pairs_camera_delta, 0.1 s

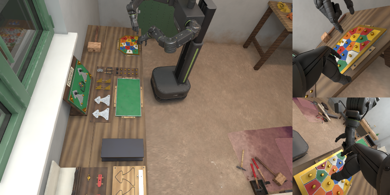R -99 -617 1785, -13 58 81, 43 77 -48, 42, tips 13 2 105, 12 77 106, 5 36 62, -9 34 54, -18 32 49. L -44 -493 1782, -11 57 81, 99 14 4, 42, tips 12 -2 104, 12 -77 105, 6 -36 62, -9 -34 56, -18 -33 50. Base. Camera 1251, 11 -57 -81

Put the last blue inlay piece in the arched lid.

R: position x=+20 y=-16 z=-3 rotation rx=+0.2 ry=+0.5 rz=-0.5 grip=-1 thumb thumb_x=+0 thumb_y=+0 thumb_z=+0 index index_x=+1 index_y=+0 index_z=+0 middle middle_x=+0 middle_y=+0 middle_z=-1 ring ring_x=+0 ring_y=+0 ring_z=+1 little little_x=+0 little_y=+0 little_z=+1 | L: position x=+0 y=+0 z=+0 grip=-1 thumb thumb_x=+0 thumb_y=-1 thumb_z=+0 index index_x=+0 index_y=+1 index_z=+0 middle middle_x=+0 middle_y=+0 middle_z=+0 ring ring_x=+0 ring_y=+0 ring_z=-1 little little_x=+0 little_y=+0 little_z=+0 | base forward=+0 left=+0 turn_left=+0.0
